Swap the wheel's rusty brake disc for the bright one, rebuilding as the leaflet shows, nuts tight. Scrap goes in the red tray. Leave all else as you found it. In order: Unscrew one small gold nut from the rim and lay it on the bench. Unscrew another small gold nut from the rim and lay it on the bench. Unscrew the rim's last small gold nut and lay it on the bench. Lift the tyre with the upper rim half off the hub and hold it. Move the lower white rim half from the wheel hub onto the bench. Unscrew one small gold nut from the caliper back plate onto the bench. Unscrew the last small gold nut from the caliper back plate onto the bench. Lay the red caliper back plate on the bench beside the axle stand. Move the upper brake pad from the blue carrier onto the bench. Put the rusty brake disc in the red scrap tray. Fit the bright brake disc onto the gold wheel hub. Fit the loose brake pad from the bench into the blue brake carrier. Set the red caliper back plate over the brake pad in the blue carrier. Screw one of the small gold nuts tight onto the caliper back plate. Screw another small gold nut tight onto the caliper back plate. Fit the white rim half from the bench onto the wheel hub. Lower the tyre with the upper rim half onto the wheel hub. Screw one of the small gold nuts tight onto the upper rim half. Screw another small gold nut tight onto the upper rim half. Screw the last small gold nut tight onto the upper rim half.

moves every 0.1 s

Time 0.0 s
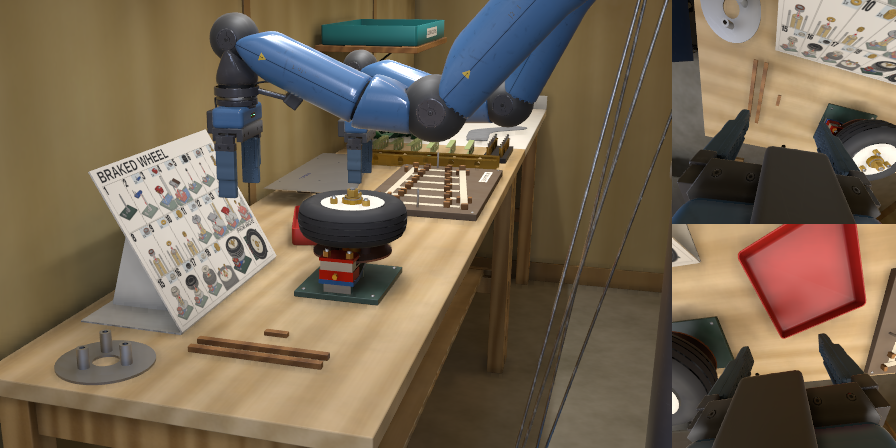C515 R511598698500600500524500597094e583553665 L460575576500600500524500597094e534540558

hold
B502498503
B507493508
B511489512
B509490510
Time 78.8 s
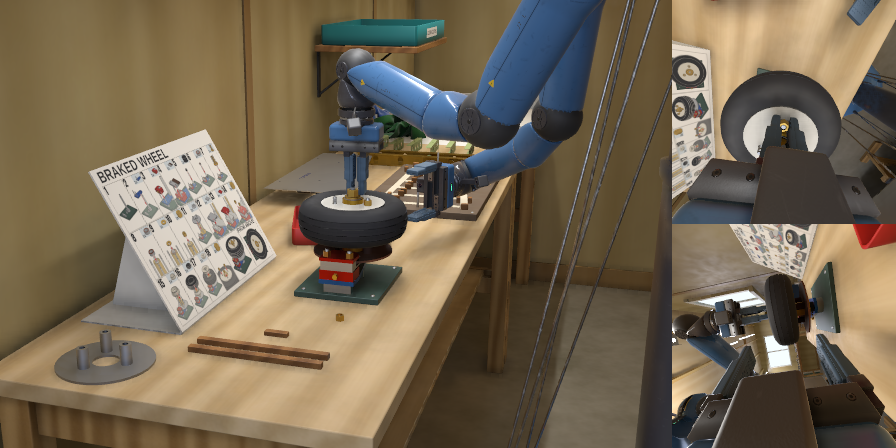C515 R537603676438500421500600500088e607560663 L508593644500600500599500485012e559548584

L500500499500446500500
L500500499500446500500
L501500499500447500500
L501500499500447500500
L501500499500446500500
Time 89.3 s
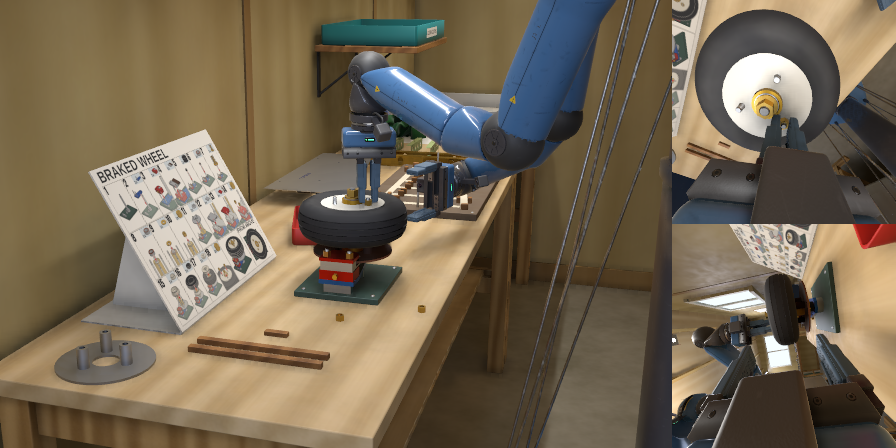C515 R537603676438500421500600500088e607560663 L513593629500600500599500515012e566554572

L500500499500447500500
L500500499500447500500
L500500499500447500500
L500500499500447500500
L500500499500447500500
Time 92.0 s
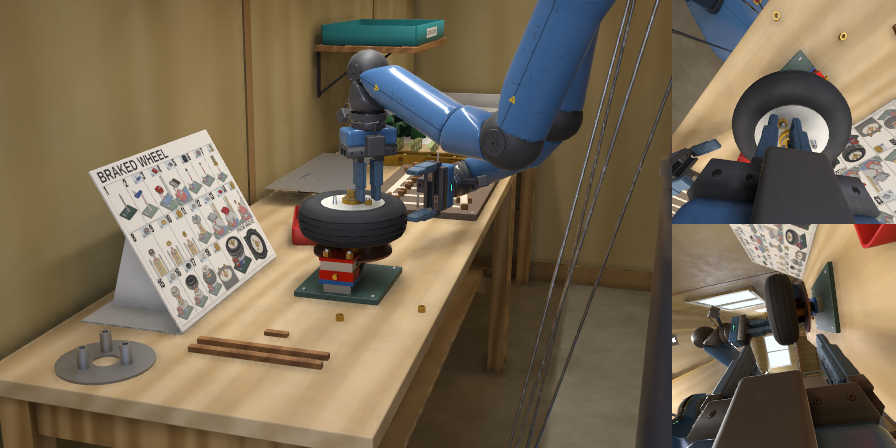C515 R537603675438500421500600500088e607560663 L513592629500600500405500470019e566554572

L500484501500512500500
L500492500500534500500
L500498500500548500500
L500500500500552500500
L501500500500553500500
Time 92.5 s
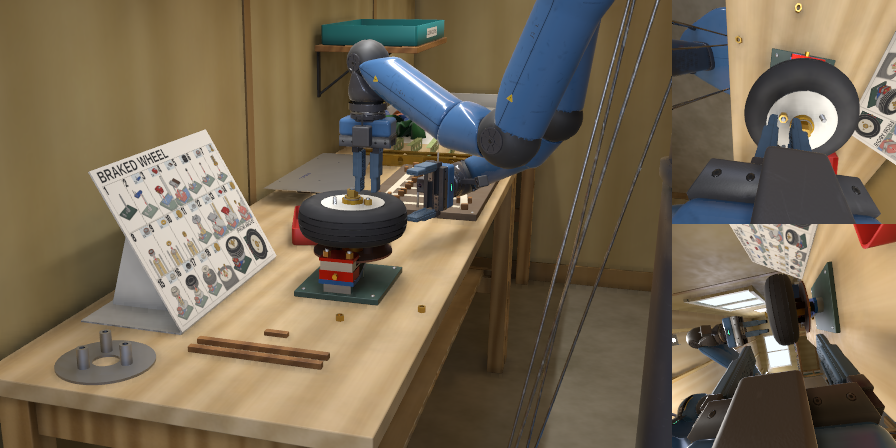C515 R537603676438500421500600500088e607560663 L513588629500600500409500541019e565554573

L501500500500553500500
L500500500500553500500
L500500500500553500500
L500499499500554501500
L500499499500554501500
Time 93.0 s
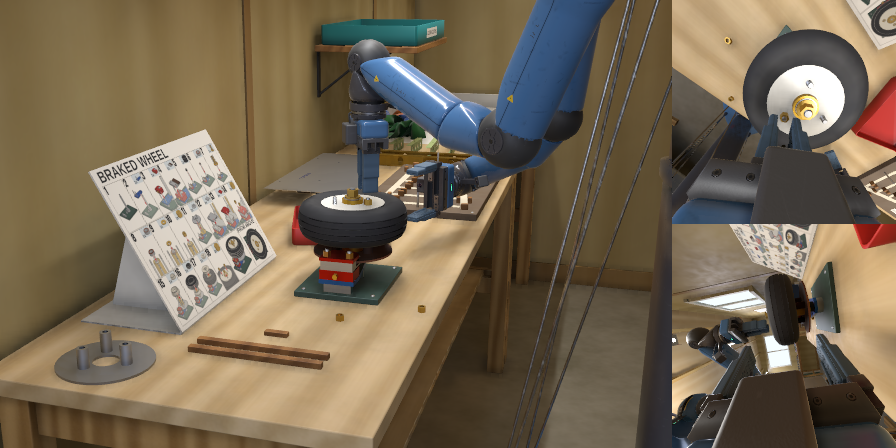C515 R537603676438500421500600500088e607560663 L513588629500600500487500599019e565554573

L500500500500553500500
L500500500500553500500
L500500500500553500500
L500500500499553500500
L500500500499553500500
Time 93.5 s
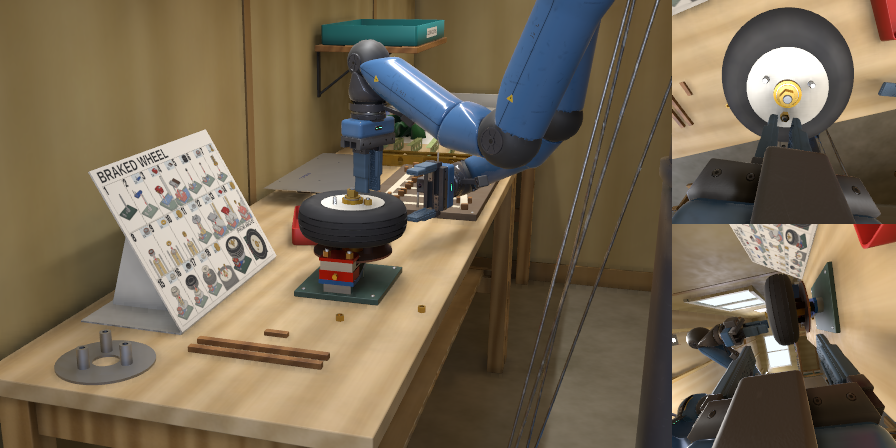C515 R537603676438500421500600500088e607560663 L513588629500600500577500564019e565554573

L501500500500553500500
L500499500500553500500
L500499500500553500500
L500500500500553500500
L500500499500553500500
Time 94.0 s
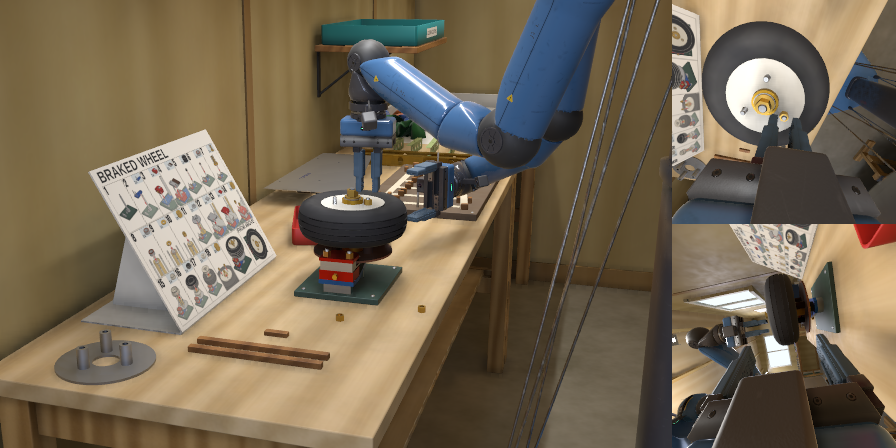C515 R537603676438500421500600500088e607560663 L513588629500600500595500470019e565554573

L500500499500553500500
L501500500500553500500
L501500500500553500500
L500500500500553500500
L500499500500553500500
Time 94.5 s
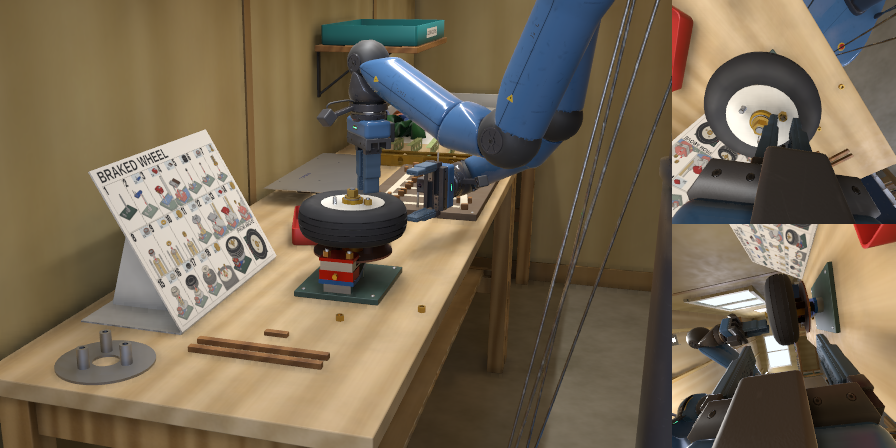C515 R537603676438500421500600500088e607560663 L513589629500600500526500403019e565554573

L500499500500553500500
L500504500500542500500
L500513500500520500500
L500515500
L500509500
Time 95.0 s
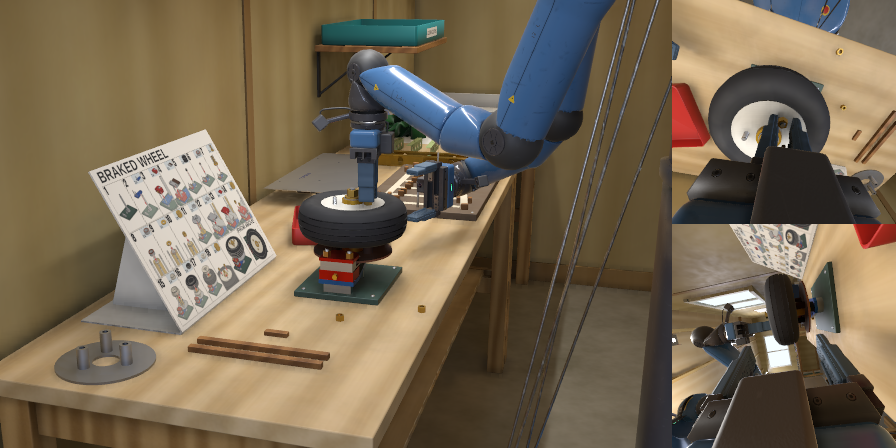C515 R537603676438500421500600500088e607560663 L513593629500600500478500402019e566554573

hold
L500500500
L500500500500500500481
hold
hold
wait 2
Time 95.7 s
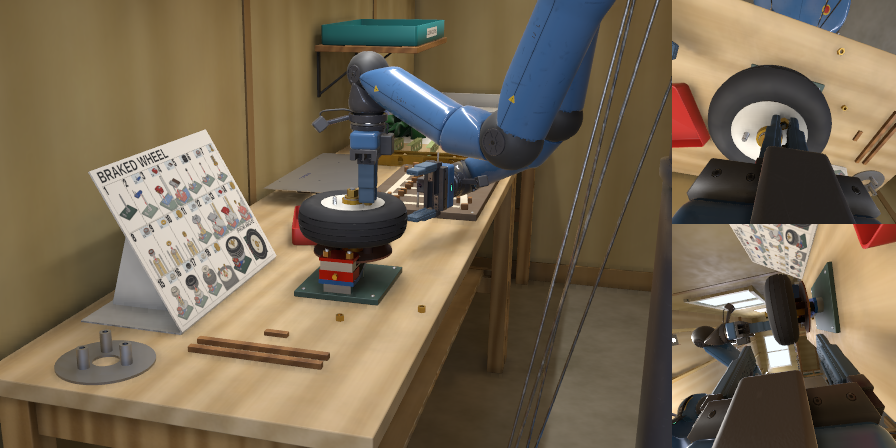C515 R537603676438500421500600500088e607560663 L513593629500600500478500402012e566554573

hold
L500500499500496500500
L500500499500478500500
L500500499500458500500
L500500499500449500500
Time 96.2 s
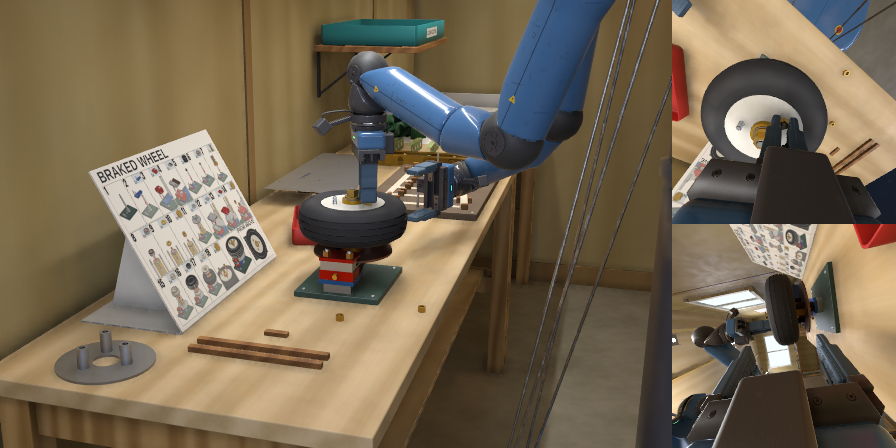C515 R537603676438500421500600500088e607560663 L513593629500600500521500402012e566554573

L500500499500447500500
L500500499500447500500
L500500499500447500500
L500500499500447500500
L500500499499447500500
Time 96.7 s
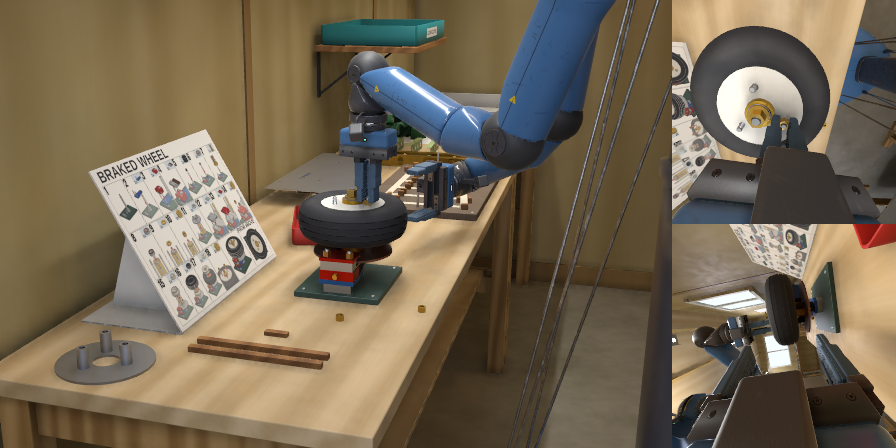C515 R537603676438500421500600500088e607560663 L513593629500600501594500465012e566554572

L500500499499446500500
L500500499500446500500
L500500499500447500500
L500500499500447500500
L500500499500447500500
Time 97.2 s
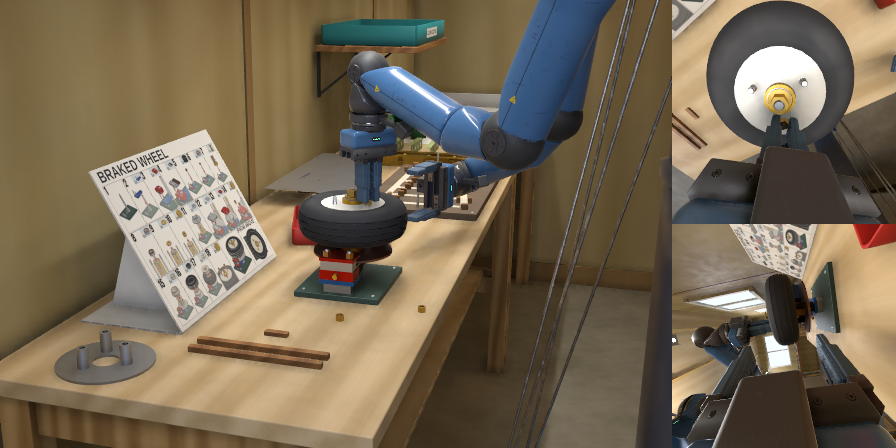C515 R537603676438500421500600500088e607560663 L513593629500600500579500561012e566554572

L500500499500447500500
L500500499500447500500
L500500499500447500500
L500500499500447500500
L500500499500447500500
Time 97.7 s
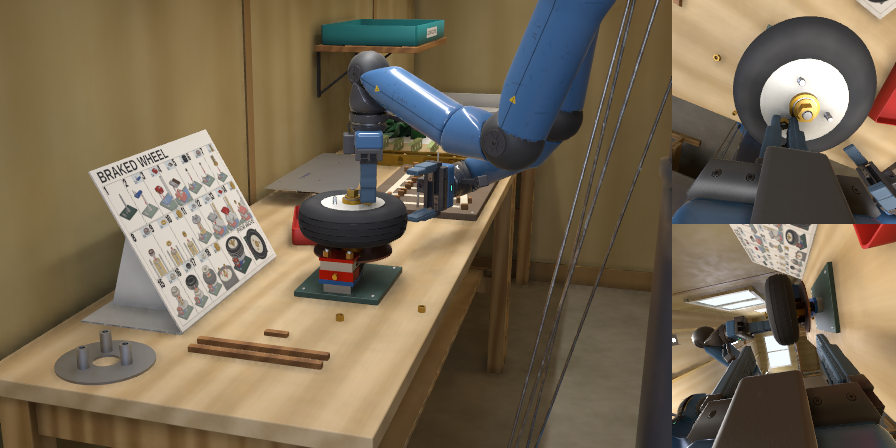C515 R537603676438500421500600500088e607560663 L513593629500600500491500600012e566555572

L500500499500447500500
L500500499500447500500
L500500499500446500500
L500500499500446500500
L500500499500447500500
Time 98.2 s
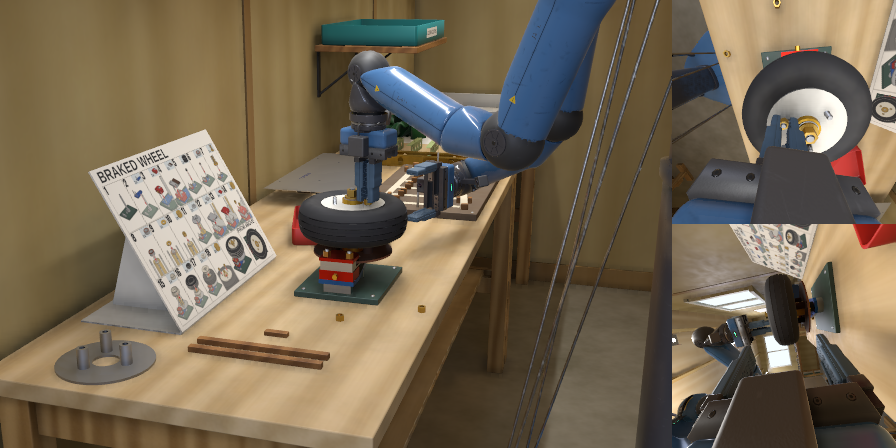C515 R537603676438500421500600500088e607560663 L513593629500600500411500545012e566554572

L500501499500447500500
L500501499500447500500
L500501499500451500500
L500501499500469500500
hold
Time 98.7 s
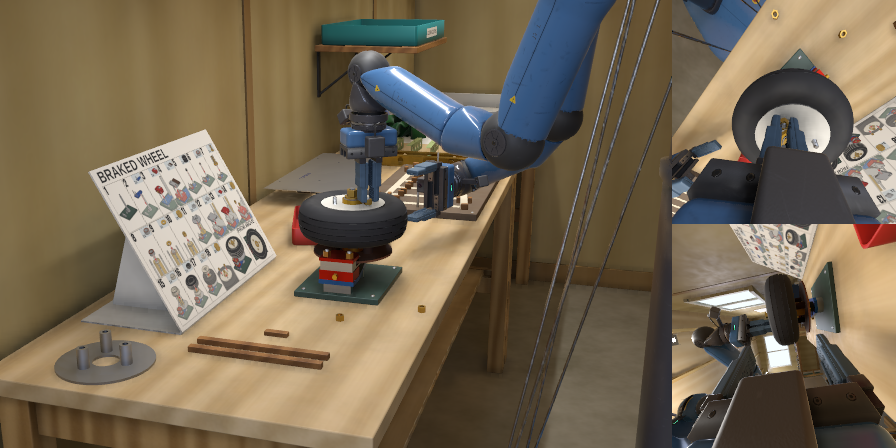C515 R537603676438500421500600500088e607560663 L513593629500600500405500470012e566554572

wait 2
L500501499500500500510
L500501499499500500507
hold
L500501499500501500500
hold
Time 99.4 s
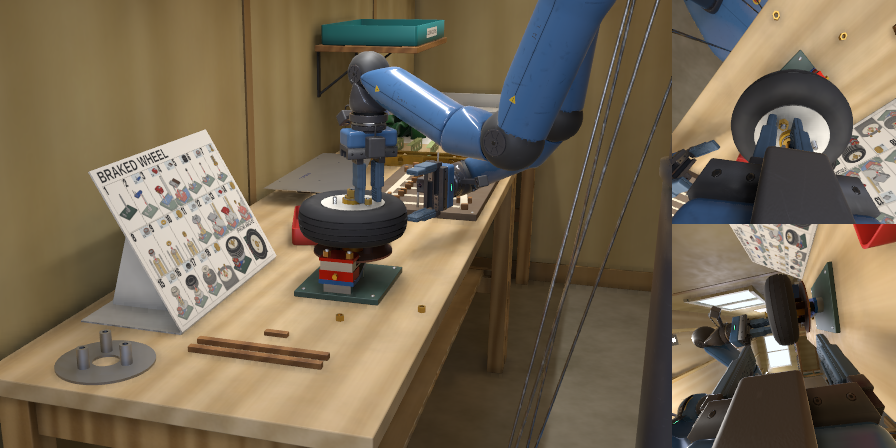C515 R537603676438500421500600500088e607560663 L513593629500600500405500470019e566555572

hold
L500494500
L500485500
L500484501500512500500
L500492500500533500500
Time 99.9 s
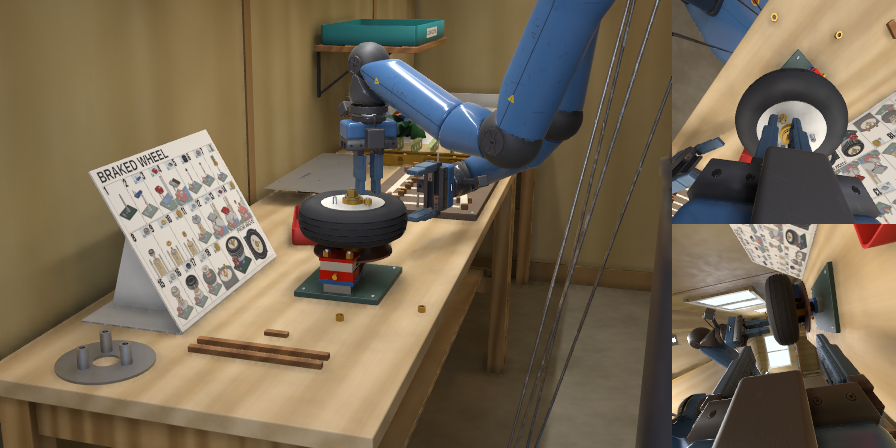C515 R537603676438500421500600500088e607560663 L513589629500600500403500477019e566554573

L500498500500548500500
L500500500499553500500
L501500500500553500500
L501500500500553500500
L500500499500553500500
